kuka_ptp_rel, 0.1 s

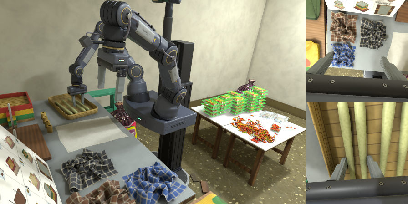R joints 19 29 7 110 -36 42 -82, 428 -306 798, 0 0 -100, 99 10 0, 46. L joints 9 36 -3 23 -17 109 -20, 557 417 1152, 10 0 -99, 0 -100 0, 110. Torso joints 446. Base. Camera 836 997 1390, -57 -72 -39, -80 59 7

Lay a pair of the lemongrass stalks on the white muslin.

R: PTP_REL {A1 0.02, A2 0.14, A3 0.13, A4 -0.32, A5 0.21, A6 0.28, A7 -0.14}
R: GRIP(42.8)
